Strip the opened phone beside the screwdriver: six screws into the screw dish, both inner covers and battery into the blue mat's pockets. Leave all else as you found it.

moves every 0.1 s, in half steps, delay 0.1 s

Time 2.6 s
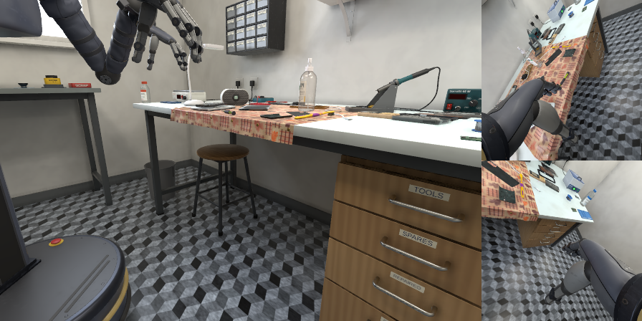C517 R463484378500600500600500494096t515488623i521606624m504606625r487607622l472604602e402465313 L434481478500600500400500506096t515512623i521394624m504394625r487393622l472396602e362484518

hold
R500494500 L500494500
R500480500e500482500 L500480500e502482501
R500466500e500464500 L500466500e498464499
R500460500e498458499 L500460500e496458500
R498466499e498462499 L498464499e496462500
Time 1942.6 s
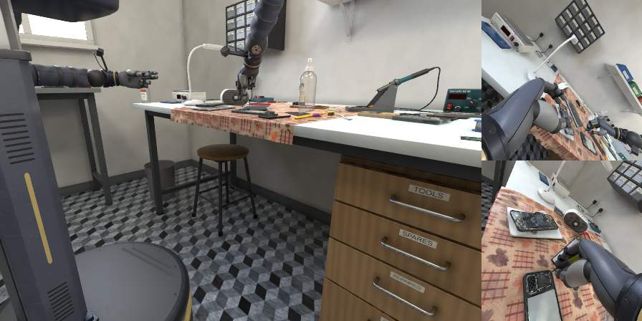C517 R501508502498599515474485595001t515539623i524558625m506552623r490543556l478542551e525411416 L403486529597500475475500403035t515478624i524428625m506428625r490460566l478461559e311483449

R502520497497460501500
R502520497497462501500e495518516
R502520497497464501500e495528511 Le500498500
R502520497497468501500e494530513
R499520497497470501500e494530510 Le505502496
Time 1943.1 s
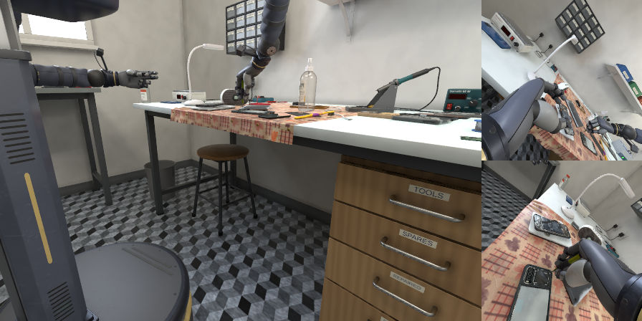C517 R501508502493599513442485580001t515539623i524558625m505551623r490543556l478542551e523411421 L403486529597500476476500403035t515478624i524428625m506428625r490460566l478461559e311483449

R499520497497474501500e494530510
R499520497497478501500e495530504
R500520496497482501500e495526504
R500520496497488501500e496522502
R499520497497492501500
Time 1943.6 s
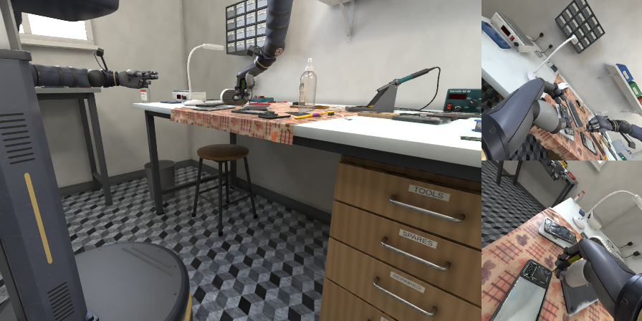C517 R502508502490599511425485565001t515539623i524558625m505551623r490543556l478542551e522416422 L403486529597500475475500403035t515478624i524428625m506428625r490460566l478461559e312483448

hold
hold
R498516496
R499512497
R499512497
Rt502513495i498492497m500497498
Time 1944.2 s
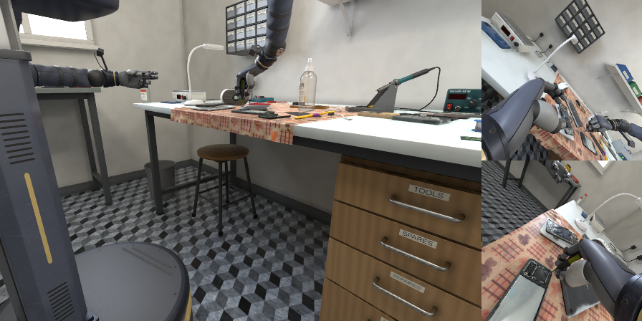C517 R502508503489599510423485563001t515539623i524558625m505551623r490543556l478542551e522417423 L403486529597500475475500403035t515478624i524428625m506428625r490460566l478461559e312483448

Rt501504498i499497499m500499499
Rt500499500i500501500m500501500
Rt500498500i500502500m500502500
R499512497t500497500i500503500m500504500
Rt500496500i500504500m500505500
Rt500493501i500507500m500512502r500498504l500499504
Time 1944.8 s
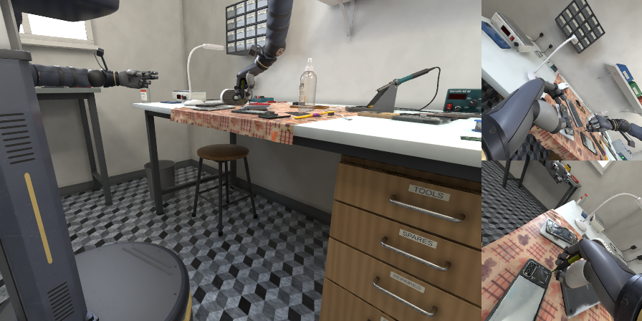C517 R501508503489599510423485563007t515535624i524561625m505554623r490543556l478542551e522417423 L403486529597500475475500403035t515478624i524428625m506428625r490460566l478461559e312483448

Ri500504500m501514502r500499503l500499503
Rm501510502r500498507l501498506
Rm501503501r500499504l501499502
R499512497498504499500t501499500l500500502
R499512497498520499500m500498500r500500502l500500502
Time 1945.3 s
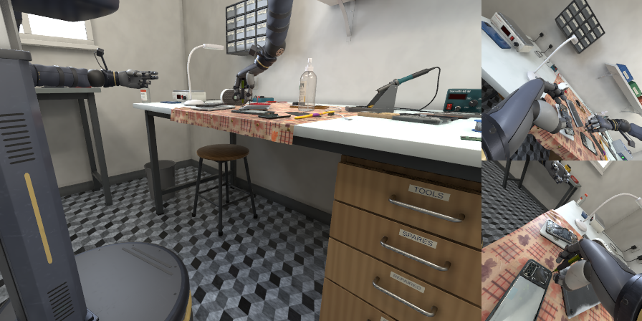C517 R501508503489599510424485563022t514529625i524565625m506567625r490540562l478540556e522417423 L403486529597500475475500403035t515478624i524428625m506428625r490460566l478461559e312483448

R500512496500538500500m500499500
R499512494500558500500t500499500r500500502
R499512494498576499500r500500502l501500502
R498512496498582499500r500500502
R496512495500582500500
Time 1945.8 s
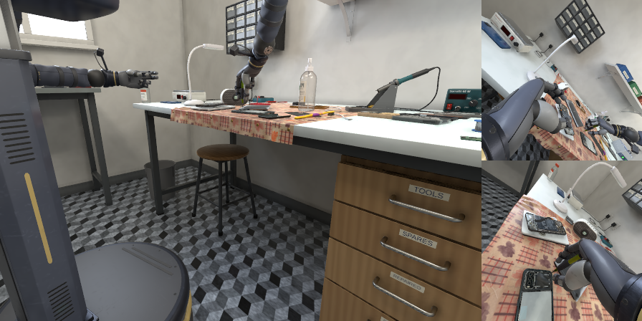C517 R501508502496599514464485592023t515528624i524565625m506566625r490540565l479539559e524411417 L403486529597500475475500403035t515478624i524428625m506428625r490460566l478461559e312483448

R496512495500584500500e497508508
R498512496499584502500e500540500
R496512495497582501500e499566497
R497512493497584501500
R498512496497584501500
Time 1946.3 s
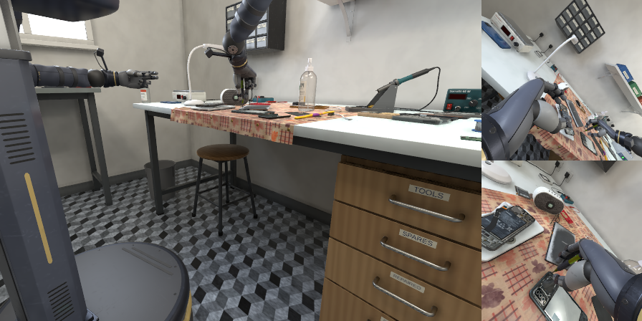C517 R500508502506599514539485591023t515528624i524565625m506566625r490540566l479540559e524416418 L403486529597500475475500403035t515478624i524428625m506428625r490460566l478461559e312483448

R496512500497582501500
R497512501498582499500e455538566
R497512501498582499500e449534567
R497512501497568501500e454534553
R498512499497550501500e465526537
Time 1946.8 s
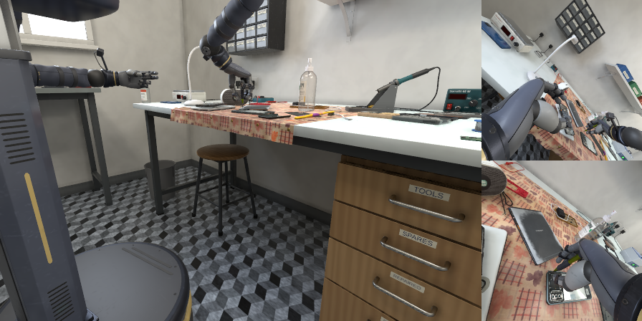C517 R499508503514599506591485538023t515528624i524565625m506566625r490540566l479540559e515426432 L403486529597500475475500403035t515478624i524428625m506428625r490460566l478461559e312483448

R499512497497528501500
R500512496497510501500
hold
hold
hold
hold
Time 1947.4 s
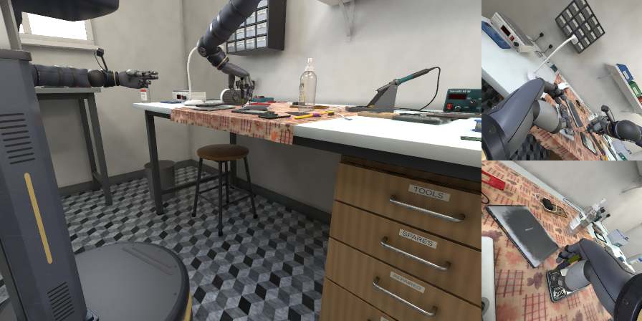C517 R500508503515599503597485522023t515528624i524565625m506566625r490540566l479540559e510429436 L403486529597500475475500403035t515478624i524428625m506428625r490460566l478461559e312483448

hold
R500512500
R499512502t500505500i500496500m500496500
Ri500495500m500495500
Rt500505500i500495500m500495500
Rt500505500i500495500m500495500
Rt500505500i500495500m500495500
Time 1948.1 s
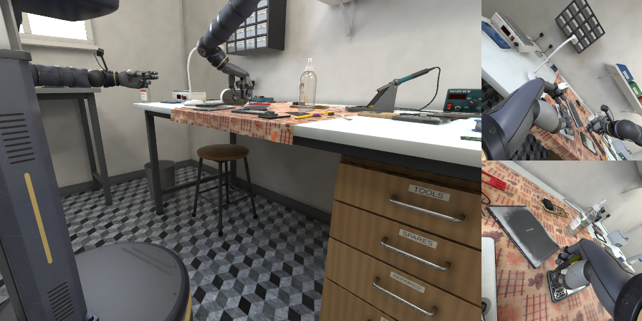C517 R499508503515599503596485522014t515532624i524561625m506561625r490540566l479540559e510429437 L403486529597500475475500403035t515478624i524428625m506428625r490460566l478461559e312483448

Rt500505500m500496500
Rt500503499i499498499m500499499
Rt501510496i498495498m500496497r500500498l500500498
Rt502516493i498492496m500493495r500500497
R500516496l501500497
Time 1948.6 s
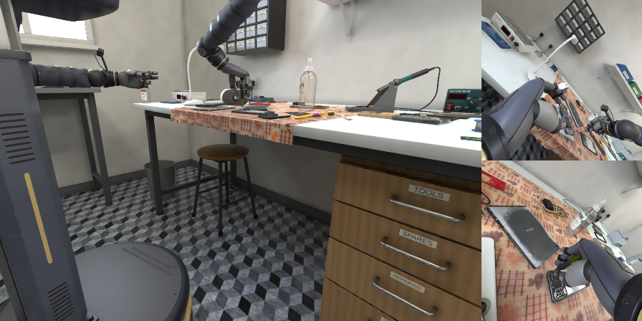C517 R499508503515599503596485522006t515537624i524558625m506558625r490540565l479540559e510429437 L403486529597500475475500403035t515478624i524428625m506428625r490460566l478461559e312483448

R500520493t501515494i498491497r500500497
R501520491499494502500t501516494i498491497m499493497r500500497l501500498
R502520494497490501500i498490497l500500498
R502520494496486502500r500500497l500500498
R503520492496480502500
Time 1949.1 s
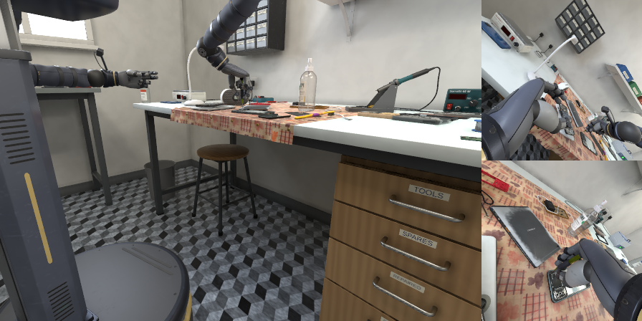C517 R499508503515599504596484525003t516538623i524557625m506556624r490540561l479540555e511429436 L403486529597500475475500403035t515478624i524428625m506428625r490460566l478461559e312483448

R503520492497476501500t501516494m500494498r500501497l500501498
R503520492497474501500
R503520492496470502500
R503520492496466502500t501517494i498489496r499501498l500501498e520488477
R504520493497462501500e521484475
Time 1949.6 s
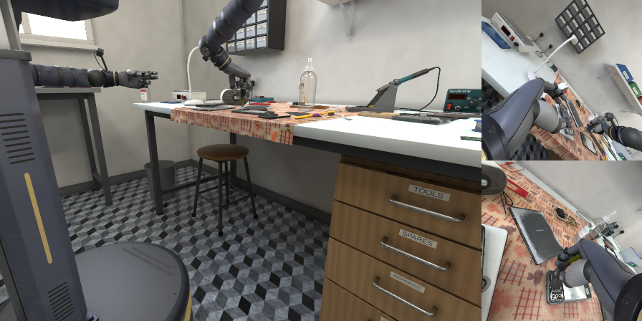C517 R499508503514599507587485546002t516539623i524557625m505555624r491541558l479541553e515427431 L403486529597500475475500403035t515478624i524428625m506428625r490460566l478461559e312483448

R504520493497460501500
R503520492496460502500t501517493r500502499
R504520493496460502500
R504520493497460501500
R504520493497460501500t501516494m500495498e515490474
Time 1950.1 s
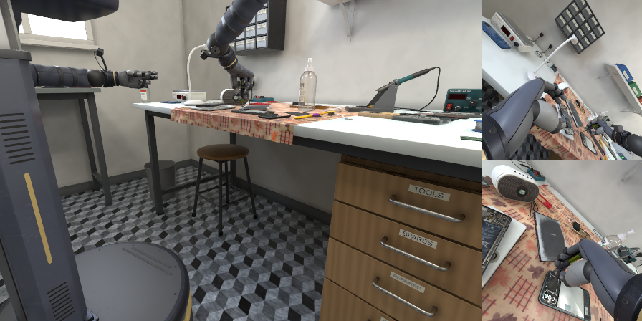C517 R500508502510599511565485575002t515539624i525556625m505555624r490543556l478542551e521422423 L403486529597500475475500403035t515478624i524428625m506428625r490460566l478461559e312483448

R504520493497460501500e513486475
R506520494497460501500e511488479
R506520494496460502500e511498476
R506520494496460502500t501515494i497491496m500496498e512512467
R506520494497462501500e509508475
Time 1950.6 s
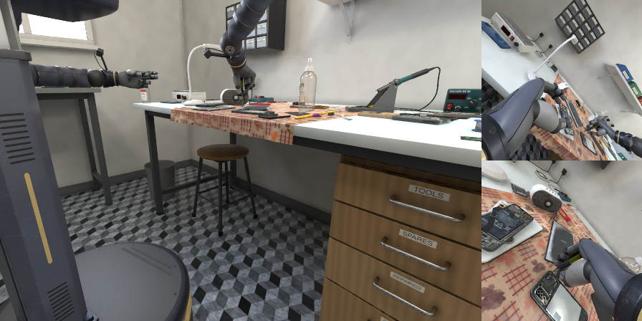C517 R500508502506599514532485593002t515539624i525556625m505555624r490543556l478542551e525418416 L403486529597500475475500403035t515478624i524428625m506428625r490460566l478461559e312483448

R506520494499462502500e505494489
R505520496497460501500
R505520496497460501500t501517493i498489496m500495498
R505520496497460501500
R505520496497460501500
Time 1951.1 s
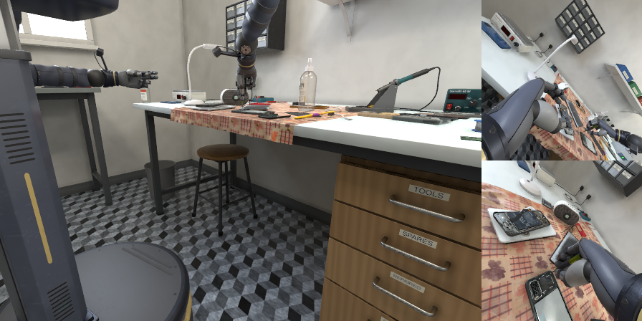C517 R500508502500599515496485599002t515539624i524557625m505555624r490543556l478542551e526414413 L403486529597500475475500403035t515478624i524428625m506428625r490460566l478461559e312483448

R506520499497460501500
R504520498497460501500
R504520498498460499500
R504520498498460499500
R504520498497462501500t502517493i497491497m500493497e493516519
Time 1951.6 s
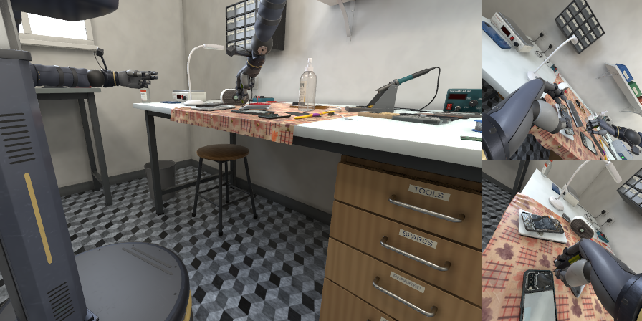C517 R501508502495599515460485590002t515539624i524556625m505555624r490543556l478542551e524409419 L403486529597500475475500403035t515478624i524428625m506428625r490460566l478461559e312483448

R503520499497464501500e494526513 Le500502500
R504520498497468501500e494530513
R504520498498470499500e495530508
R503520499498474499500e495530504
R503520499497480501500e495530504
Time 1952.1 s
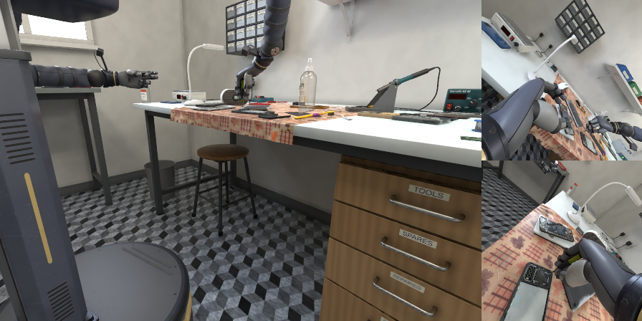C517 R501508502491599512433485573002t515538624i523557626m505554624r490543556l478542551e522413422 L403486529597500475475500403035t515478624i524428625m506428625r490460566l478461559e312484448

R501520498497484501500t502516494i498491496m500495497e495526504
R501520498498486499500
hold
hold
Rt501518493
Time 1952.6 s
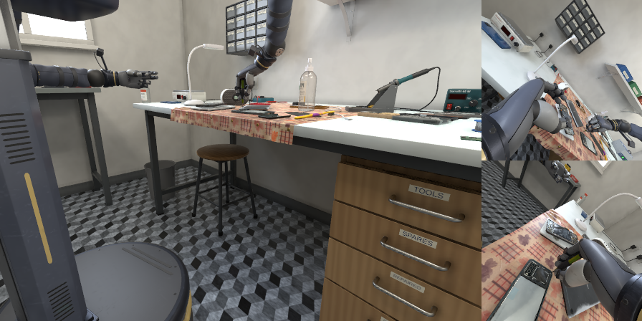C517 R501508502490599510424485563002t516538624i523557625m505554624r490543556l478542551e521416423 L403486529597500475475500403035t515478624i524428625m506428625r490460566l478461559e312483448

hold
hold
R501516498
R500512500e501514498
hold
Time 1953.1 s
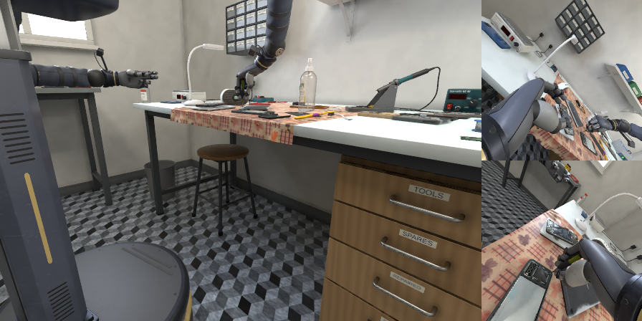C517 R501508502490599510424485563002t515538624i523557625m505554624r490543556l478542551e521416423 L403486529597500475475500403035t515478624i524428625m506428625r490460566l478461559e312483448

R501512498t501513495i499493497m500495498
Rt500505498i500498499m500498499
Rt500499500i500501500m500501500
Rt500498500i499502500m500502500
Rt500497500i499503500m500504500
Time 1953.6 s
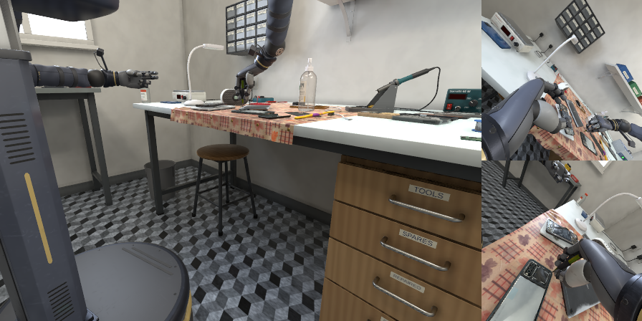C517 R501508502490599510424486563004t516537624i524557625m505555624r490543556l478542551e522417422 L403486529597500475475500403035t515478624i524428625m506428625r490460566l478461559e312483448

R501512498t500496500i500504500m500505500
Rt500493500i500507500m500509501r500498504l500500503
Rm501507501l500499503
Ri500503500r500498507l501498506
Rr500500504l500499504
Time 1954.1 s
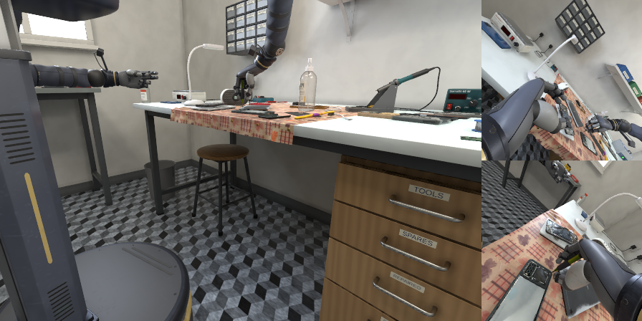C517 R501508503490599510424485563020t515530624i524565625m505564625r490542559l478541553e522417422 L403486529597500475475500403035t515478624i524428625m506428625r490460566l478461559e312483448

R501512498498502499500r500500502l500500503
R500512496498518499500r500500502l500500502e509506482
R500512496499538502500
R499512494499560502500r500500502
R496512495500576500500r500500502l500500501
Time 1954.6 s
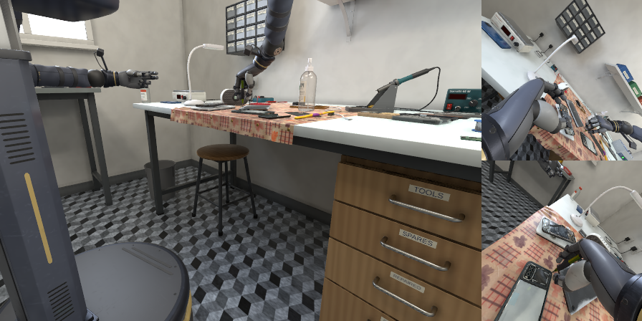C517 R501508503491599511433485573022t515528624i524566625m506565625r490541564l478540558e524417419 L403486529597500475475500403035t515478624i524428625m506428625r490460566l478461559e312483448

R495512497500582500500
R498512496500582500500r500499501
R498512496498582499500l501499501e494496513
R496512495498584499500e498534506
R497512493497584501500e500568496
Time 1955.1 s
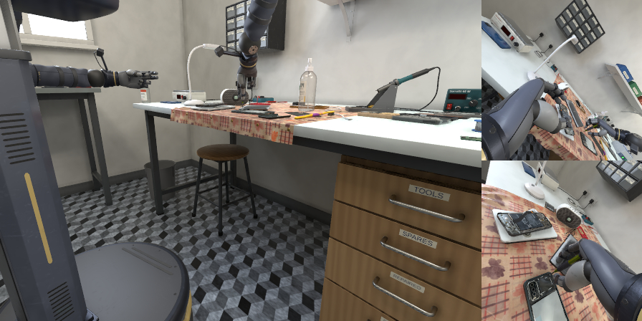C517 R500508503501599516501484599022t515528624i524566625m506565625r490540566l478540559e524409419 L403486529597500475475500403035t515478624i524428625m506428625r490460566l478461559e312483448

R499512494497584501500e492574509
R499512494497584501500
R497512498497582501500
R497512501497582501500e456536564
R497512501497582501500
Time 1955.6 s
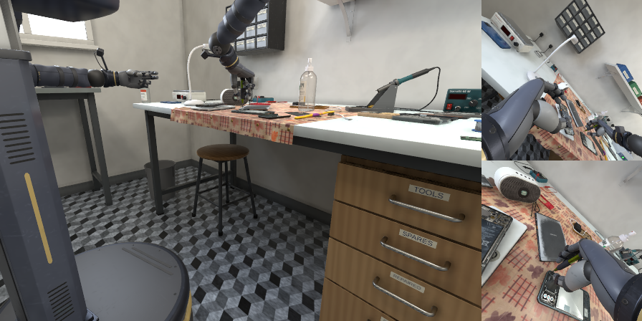C517 R500508502510599510571485569022t515528624i524566625m506565625r490540566l479539560e520424424 L403486529597500475475500403035t515478624i524428625m506428625r490460566l478461559e312483448

R497512501498568499500
R497512498498550499500
R499512497497528501500
hold
hold
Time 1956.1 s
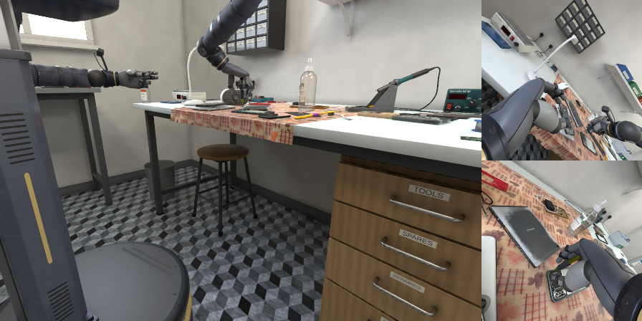C517 R499508503514599503596485523022t515528624i524566625m506565625r490540566l479539560e511430436 L403486529597500475475500403035t515478624i524428625m506428625r490460566l478461559e312483448

hold
hold
R499512497
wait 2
R501512498
Rt500502500i500496500m500497500
R501512498t500503500m500496500
Ri500495500m500496500
Rt500503500i500495500m500496500
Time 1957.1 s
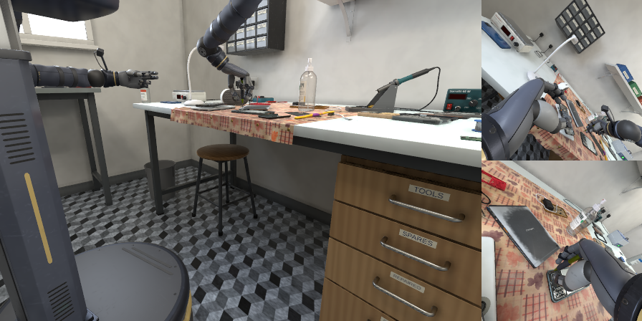C517 R499508503514599503596485522017t515530624i524562625m506562625r490540566l479539560e510430436 L403486529597500475475500403035t515478624i524428625m506428625r490460566l478461559e312483448

Ri500495500m500496500
Rt499503501i500495500m500496501
Ri500500499m500496501
Rt500504500i500501499m500497500
Rt500502499i499497499m500499499
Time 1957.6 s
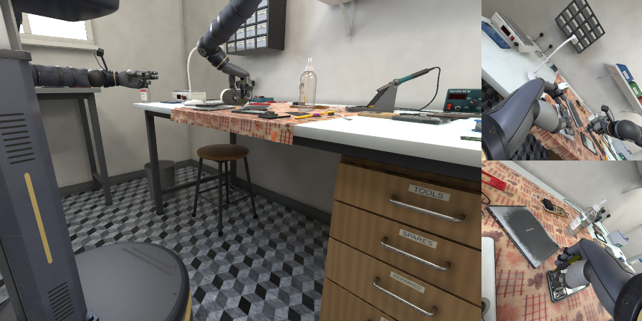C517 R500508503515599503596485522009t515534625i524559625m506557626r490540566l479539560e510430436 L403486529597500475475500403035t515478624i524428625m506428625r490460566l478461559e312483448

Rt501507498i499493499m500496498r500500499l500500499
Rt501513495i498490497m500493496r500500497l500500497
Rt502518493i498488496m499491495l501500497
Rr500500497
R499516494r500500497l501501497
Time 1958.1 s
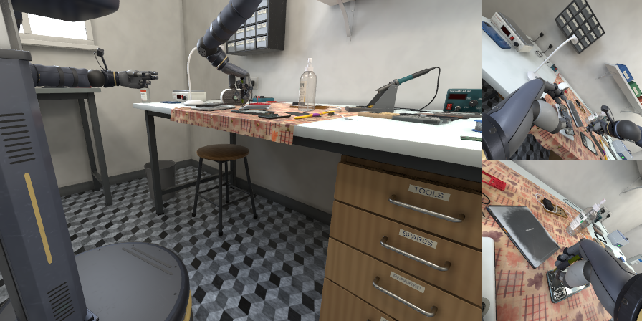C517 R500508503515599503596485522003t515538623i524557625m506554624r490540563l479539557e510430436 L403486529597500475475500403035t515478624i524428625m506428625r490460566l478461559e312483448

R499520494i497488496m500495498
R500520496497496501500r500500497l500500498
R500520496497490501500i497487495m500497499r500500497l500500498
R500520496498484503500e508496491
R502520494498480503500e512492489
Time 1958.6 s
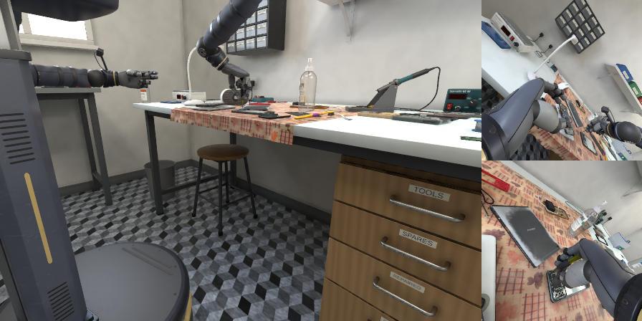C517 R499508503515599504595484527001t515538623i525557626m505552623r491540559l479540554e511430435 L403486529597500475475500403035t515478624i524428625m506428625r490460566l478461559e312483448

R502520494497476501500m500497499r499501498l500501498
R500520496497474501500i497489496m500495498
R502520494496470502500
R502520494496464502500t503515494i497490496r500502499l500501499
R502520494498462503500t502514495m500496498
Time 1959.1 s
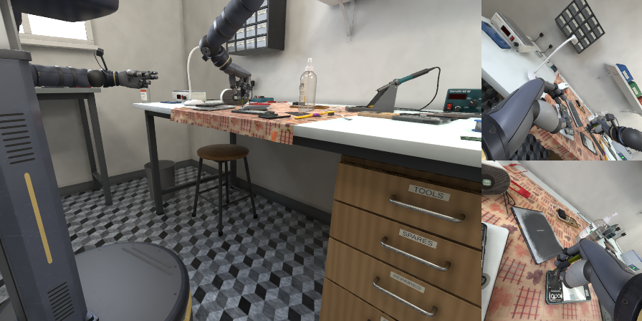C517 R500508502514599507586484549000t514538623i525557626m505551623r490541557l479541551e515427431 L403486529597500475475500403035t515478624i524428625m506428625r490460566l478461559e312483448

R502520494498462503500e521486471
R502520494497460501500t502513495r500501499
R502520494497460501500i497490497m500497499
R502520494496460502500
R502520494498460503500
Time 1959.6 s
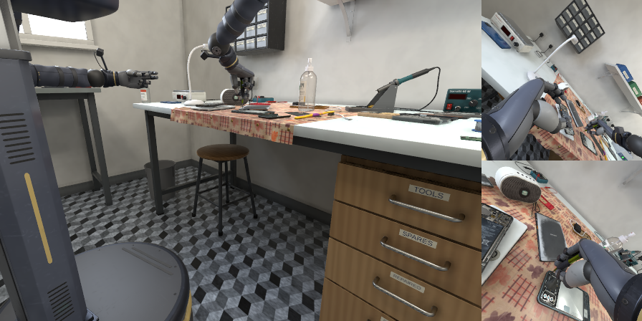C517 R500508502511599512562484577001t514538623i524557626m505551623r490543556l478541551e521423423 L403486529597500475475500403035t515478624i524428625m506428625r490460566l478461559e312483448

R502520494499460502500t502513496e513488475
R502520494497460501500t502511497i498491497m500498499e511486479
R503520495496460502500t502510497
R503520495496460502500t502509497i498492497m501499499e511504472
R503520495496460502500t501507497i499493497m501500500e510506473
